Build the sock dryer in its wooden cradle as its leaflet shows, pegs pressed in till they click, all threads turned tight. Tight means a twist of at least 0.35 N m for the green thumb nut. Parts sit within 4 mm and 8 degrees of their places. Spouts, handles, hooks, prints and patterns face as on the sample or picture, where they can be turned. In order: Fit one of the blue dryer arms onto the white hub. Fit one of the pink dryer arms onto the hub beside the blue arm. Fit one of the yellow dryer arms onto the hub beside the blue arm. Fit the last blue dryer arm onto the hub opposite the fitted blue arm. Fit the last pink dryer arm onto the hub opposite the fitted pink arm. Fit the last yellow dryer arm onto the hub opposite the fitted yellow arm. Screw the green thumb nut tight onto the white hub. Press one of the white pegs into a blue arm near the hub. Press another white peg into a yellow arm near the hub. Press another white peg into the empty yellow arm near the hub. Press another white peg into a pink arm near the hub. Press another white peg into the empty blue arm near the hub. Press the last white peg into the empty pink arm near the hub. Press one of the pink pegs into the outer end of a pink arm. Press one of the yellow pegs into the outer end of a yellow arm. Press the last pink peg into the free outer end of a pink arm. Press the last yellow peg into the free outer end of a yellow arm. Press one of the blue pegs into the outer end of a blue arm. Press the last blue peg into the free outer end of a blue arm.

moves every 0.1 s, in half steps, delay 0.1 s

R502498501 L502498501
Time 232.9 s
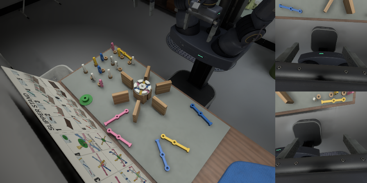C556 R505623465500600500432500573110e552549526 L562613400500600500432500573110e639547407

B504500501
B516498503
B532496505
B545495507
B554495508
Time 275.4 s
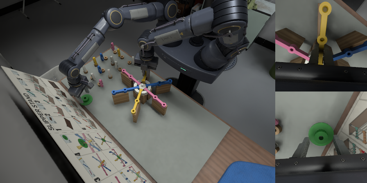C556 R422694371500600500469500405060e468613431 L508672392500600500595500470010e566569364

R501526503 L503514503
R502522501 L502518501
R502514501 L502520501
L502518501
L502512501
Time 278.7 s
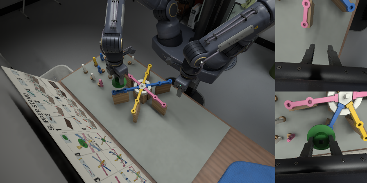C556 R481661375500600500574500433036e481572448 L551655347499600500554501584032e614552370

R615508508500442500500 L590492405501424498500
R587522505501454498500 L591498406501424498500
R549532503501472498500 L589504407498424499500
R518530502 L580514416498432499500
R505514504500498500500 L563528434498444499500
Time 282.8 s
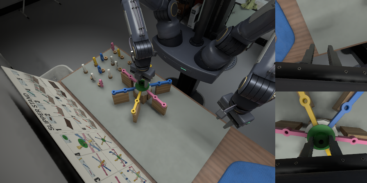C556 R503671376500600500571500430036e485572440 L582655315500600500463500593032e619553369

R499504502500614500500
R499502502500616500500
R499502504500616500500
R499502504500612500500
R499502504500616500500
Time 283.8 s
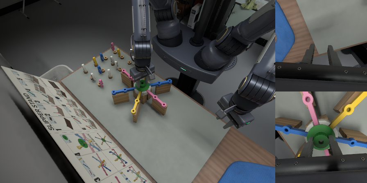C556 R503672376500600500405500468036e502563436 L582655315500600500463500593032e619553369

R501502504500614500500
R499502504500614500500
R501502504502612501500
R501502504502614501500
R501502504500614500500
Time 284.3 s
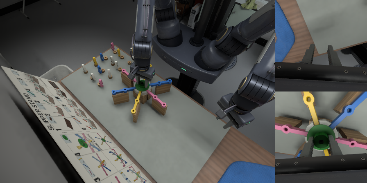C556 R503672376500600500424500565036e512560433 L582655315500600500463500593032e619553369

R501502504500612500500
R501502504502614501500
R501502503503614499500
R501502503500612500500
R501502503500614500500
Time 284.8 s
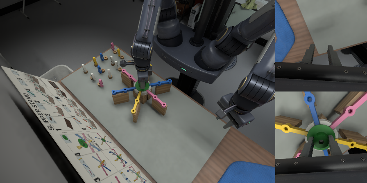C556 R503672376500600500514500599036e523559430 L582655315500600500463500593032e619553369

R501502504500616500500
R501502503501614498500
R501502503500612500500
R501502503500614500500
R501502503500614500500
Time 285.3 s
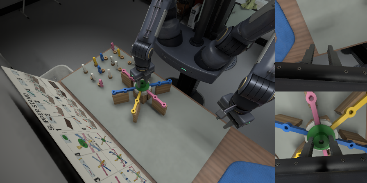C556 R503672376500600500592500540036e535561425 L582655315500600500463500593032e619553369

R499502502500614500500
R499500502500610500500
R499500502500592500500
R499502502500574500500e547524477
R499500502500540500500
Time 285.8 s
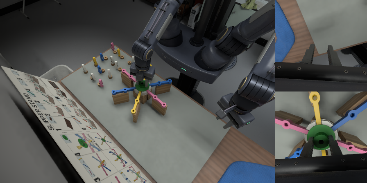C556 R503672376500600500589500454036e547566420 L582655315500600500463500593032e619553369

R499500502500514500500
hold
hold
R499500502498498499515
hold
R499500502500500500500
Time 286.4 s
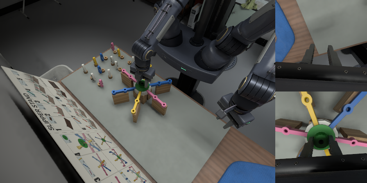C556 R503672376500600500586500449036e548566420 L582655315500600500463500593032e619553369

hold
R501500504500496500500
R501500504498472499500
R501498504500444500500
R499498502500412500500
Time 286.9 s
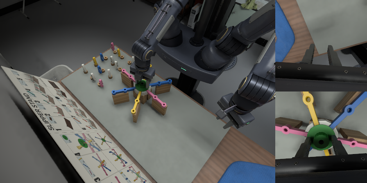C556 R503672376500600500592500461051e546565421 L582655315500600500463500593032e619553369

R500498500500392500500
R499500502498380499500
R501498503498376499500
R501498504500378500500
R501498503500376500500
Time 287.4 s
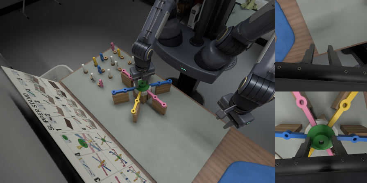C556 R503672376500600500582500557051e533561426 L582655315500600500463500593032e619553369

R499498502500378500500
R499498502500378500500
R499498502501378498500
R499500504501378498500
R499500504500378500500
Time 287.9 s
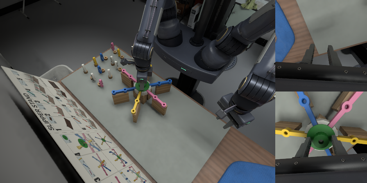C556 R503672376500600500486500599051e520560430 L582655315500600500463500593032e619553369

R501500503500376500500
R501498503500376500500
R499498502500378500500
R501498503501378498500
R501498503501378498500
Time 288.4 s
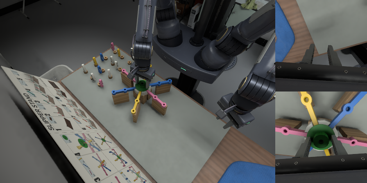C556 R503672376499600500405499532051e509561434 L582655315500600500463500593032e619553369

R499500504498378499500
R499500504498378499500
R501498503500378500500e468514509
R501498503500378500500
R501500503500380500500
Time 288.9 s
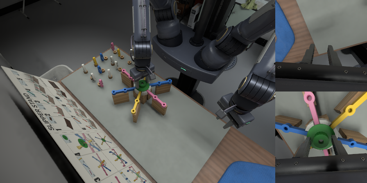C556 R503672376500600500430500429051e499564437 L582655315500600500463500593032e619553369

R499500502500378500500
R499498502500378500500
R499498502500378500500
R501500503500378500500
R501500503500374500500
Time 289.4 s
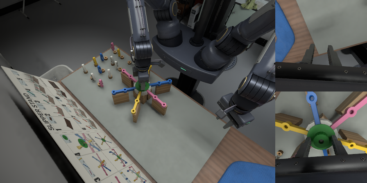C556 R503672376500600500532500405051e489569439 L582655315500600500463500593032e619553369

R501498503500378500500
R501498503500382500500
R501500503499400497500
R499500502501422498500
R499500502500456500500
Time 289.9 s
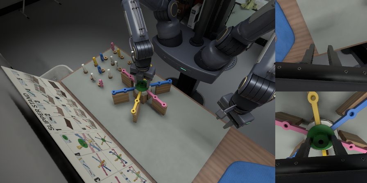C556 R503672376500600500597500476051e482575441 L582655315500600500463500593032e619553369

hold
hold
hold
R499498502500500500477
hold
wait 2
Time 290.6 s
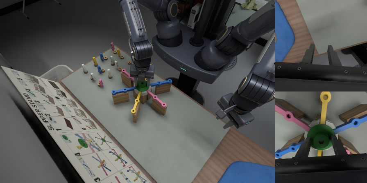C556 R503672376500600500599500489051e482575441 L582655315500600500463500593032e619553369

hold
hold
hold
hold
R501500503500510500500
R501502503500524500500
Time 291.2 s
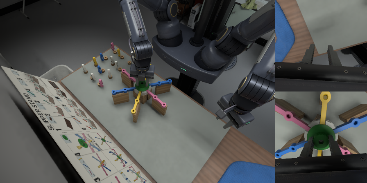C556 R503672376500600500599500488036e482575441 L582655315500600500463500593032e619553369

R501502503500552500500
R501502503500582500500
R501502503500602500500
R501502503500608500500
R501502503500612500500
